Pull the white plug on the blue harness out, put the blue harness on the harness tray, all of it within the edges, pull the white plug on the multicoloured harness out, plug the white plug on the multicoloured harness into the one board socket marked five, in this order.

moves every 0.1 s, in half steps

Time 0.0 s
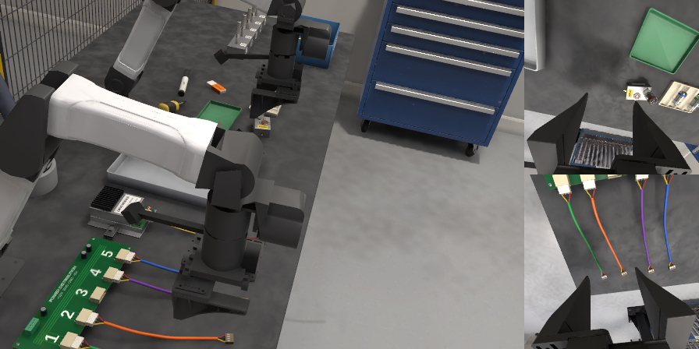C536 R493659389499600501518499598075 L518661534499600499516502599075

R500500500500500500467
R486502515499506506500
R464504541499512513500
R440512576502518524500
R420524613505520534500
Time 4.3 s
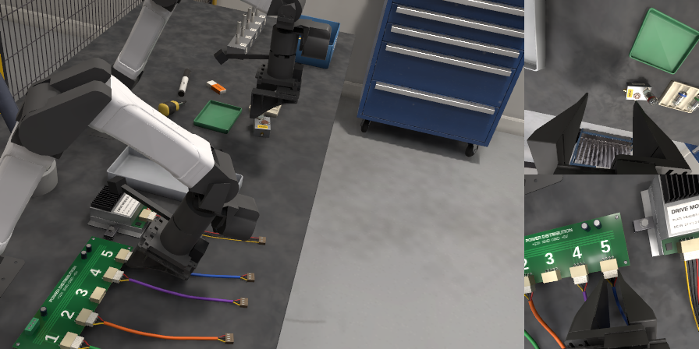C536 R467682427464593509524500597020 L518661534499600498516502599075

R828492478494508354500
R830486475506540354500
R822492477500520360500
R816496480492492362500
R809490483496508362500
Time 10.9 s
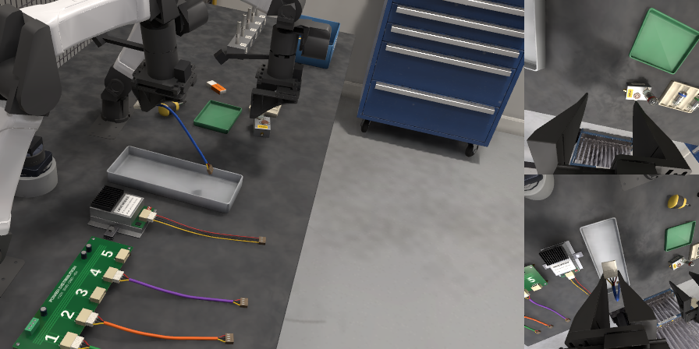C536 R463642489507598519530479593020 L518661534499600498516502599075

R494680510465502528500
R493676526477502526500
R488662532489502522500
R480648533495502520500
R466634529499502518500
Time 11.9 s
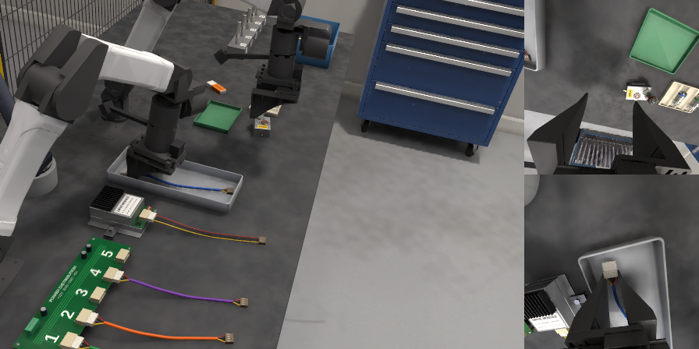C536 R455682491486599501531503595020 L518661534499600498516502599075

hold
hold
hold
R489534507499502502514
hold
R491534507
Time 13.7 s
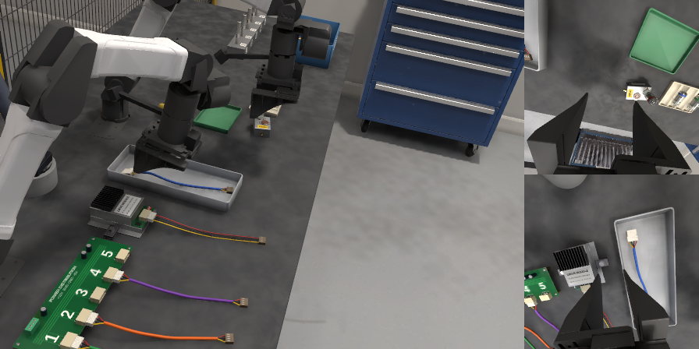C536 R463666473479598504527502596038 L518661534499600498516502599075

R551530358506484532500
R545536382511488532500
R535548402511492532500
R519562434509494531500
R506562464510494527500
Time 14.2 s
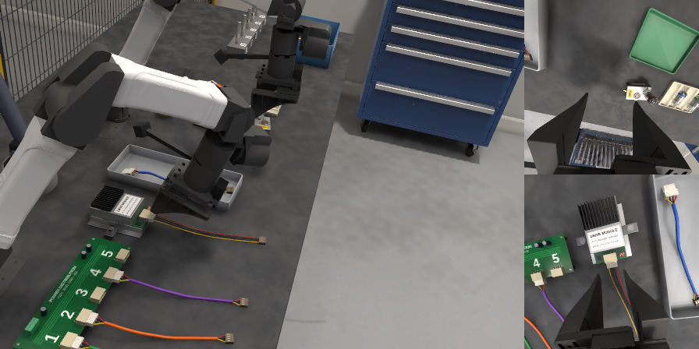C536 R474673454466594507526502597038 L518661534499600498516502599075

R495546485
hold
R492520505507496509500
hold
hold
hold
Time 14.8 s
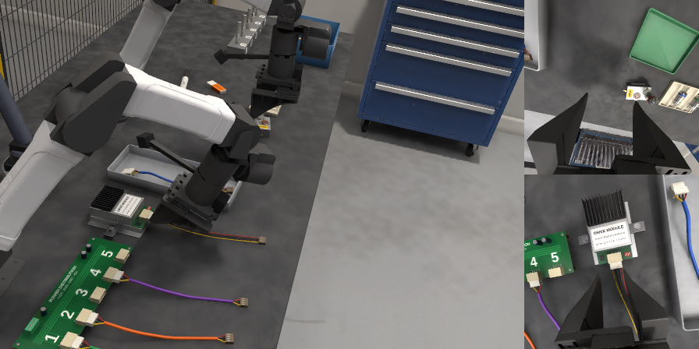C536 R473675453461592509524501597038 L518661534499600498516502599075

hold
R489518514504498500497
R483524525507500497496
R476538525504500500500
R473546526502500504500
R482536522
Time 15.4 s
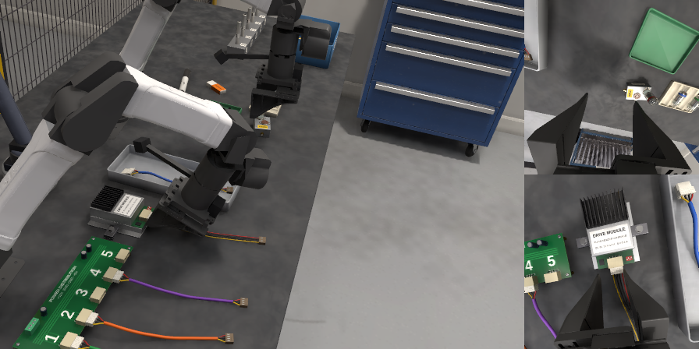C536 R471678454461592510524500597034 L518661534499600498516502599075

R482536522
hold
hold
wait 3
R493530524500496504495
R502526527498492503500
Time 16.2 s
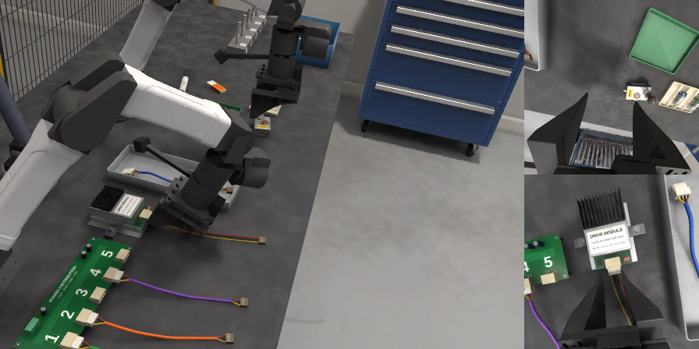C536 R471678454462592511524499597028 L518661534499600498516502599075

R503526525
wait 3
R507506509
hold
hold
R498498496499502502500
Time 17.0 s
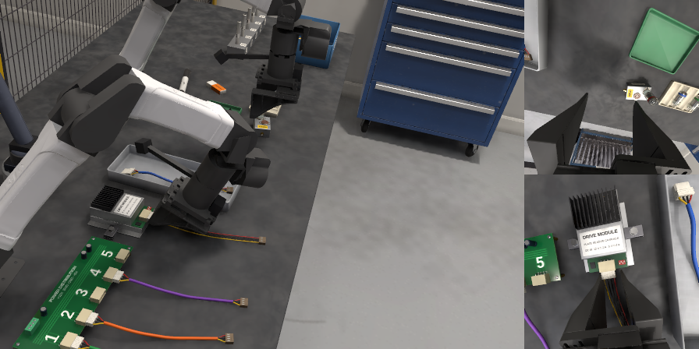C536 R471681456460591508521501598029 L518661534499600498516502599075

R490490485498504503500
R489488484
R488488486498504503471
R488488488
hold
hold
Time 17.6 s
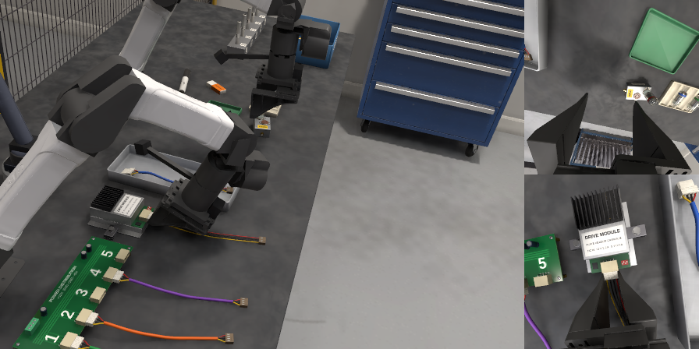C536 R471681455460591507522502598020 L518661534499600498516502599075

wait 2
R586506496501504459500
R675520496502504419500
R733520489497490396500
R774516483493482379500
R787504484502514375500
R789498485513546377500
R780504484508526379500
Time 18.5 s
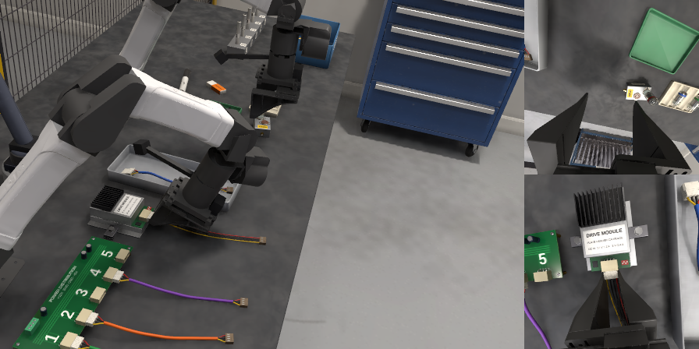C536 R473682455463593505520503598020 L518661534499600498516502599075

R772512482501496382500
R772502486507514380500
R773494489516540381500
R761500484506518385500
R687498484494486417500
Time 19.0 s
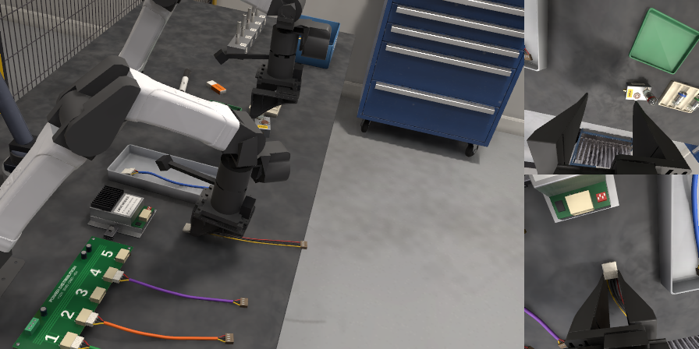C536 R497684452498599511529490595020 L518661534499600498516502599075

R503480495483474494500
R358470511486478555500
R316480506488490574500
R334490493490500571500
hold
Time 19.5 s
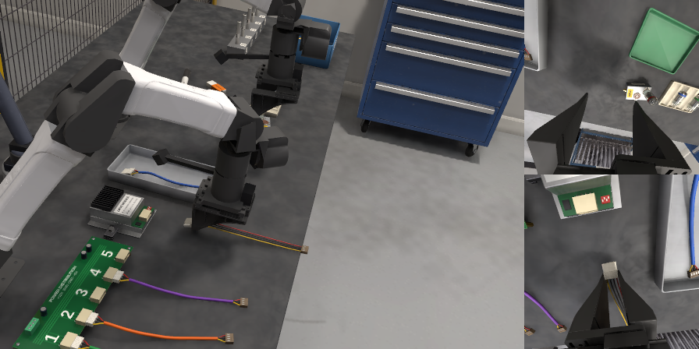C536 R492680454493600505520496598020 L518661534499600498516502599075

hold
hold
R407486491
R406486481498500543500
R401484464502494543500
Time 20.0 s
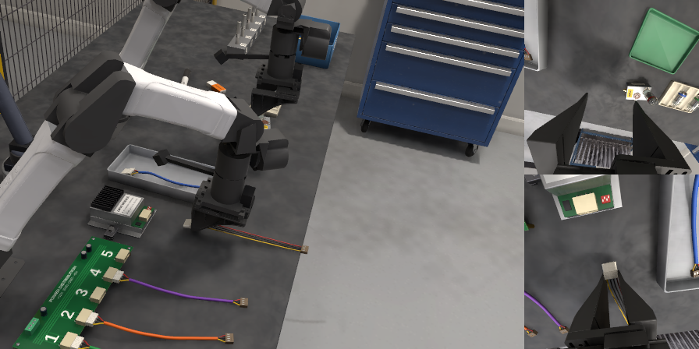C536 R491681453492600505521497598020 L518661534499600498516502599075

R394484439505490545500
R387482416507488546500
R382474401507488546500
R419474393506492529500
R450480397505496515500
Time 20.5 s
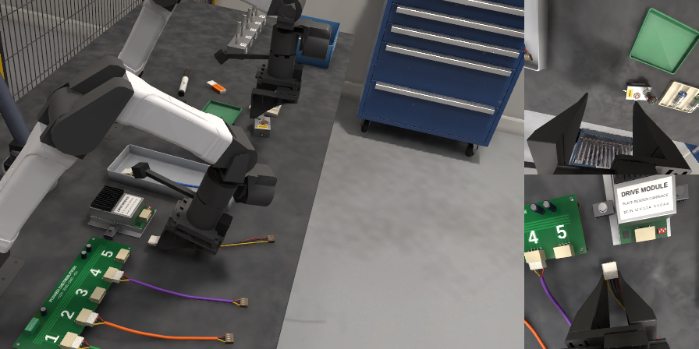C536 R477682438470595505519501598020 L518661534499600498516502599075

R458486407504500509500
R457490428502500508500
R460490450500500507500
R471490471
hold
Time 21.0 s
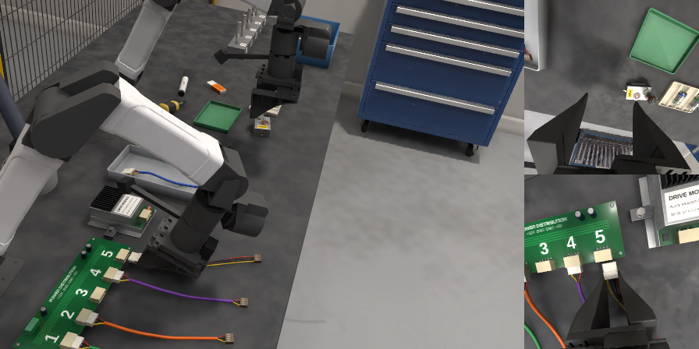C536 R470682427464593506522503598020 L518661534499600498516502599075

hold
R495490492
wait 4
R487502490499502506500
R478508489496504514500
R471502494498502515500
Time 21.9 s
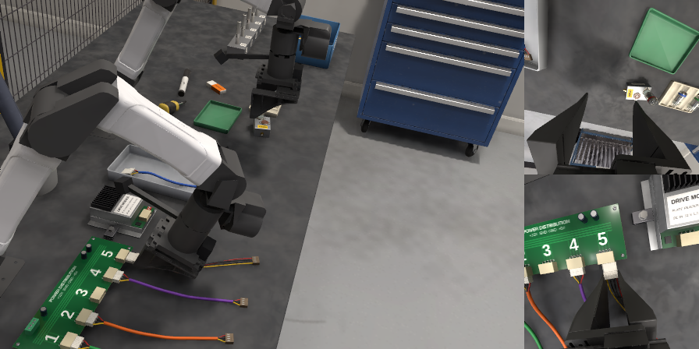C536 R469682427463593506522503598020 L518661534499600498516502599075

R464492502498500515500
R456484504499498518500
R448478501497498521500
R444474497497498524500
R439472493496498526500
R436470490495500527500
R434468486
R432466485494500529500
R429464483
hold
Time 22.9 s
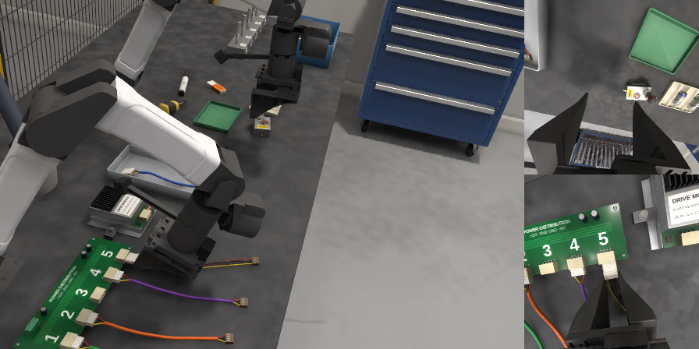C536 R469682427463593506522502598020 L518661534499600498516502599075

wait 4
R449476488496500523500
R467486489496500514500
R463494487494500517500
R454498487493500524500
R447498484492500528500
R441496481491500530500
R436494482491500534500
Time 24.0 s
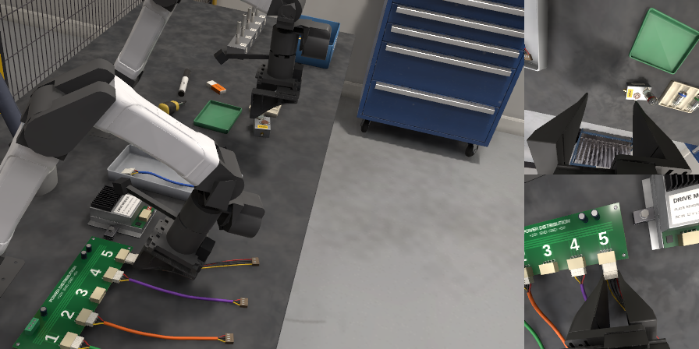C536 R469682426464593506522503597020 L518661534499600498516502599075

R431490482493500535500
hold
hold
R439476493497500528500
R449466504501500522500
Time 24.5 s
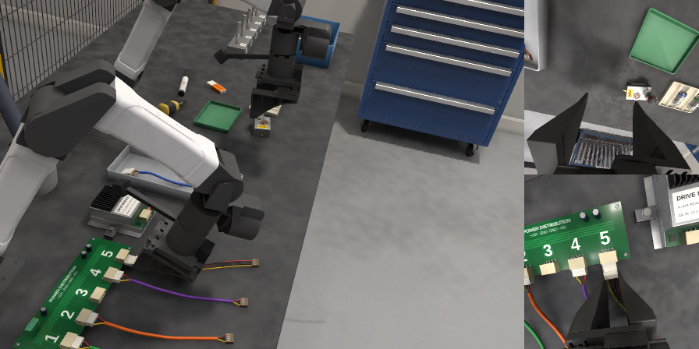C536 R469682426464593506522503597020 L518661534499600498516502599075

R461472514503500518500
R474482524505500515500
R482490526506500513500
R487498522504498512500
R483502509502500513500
R476506490497502517500
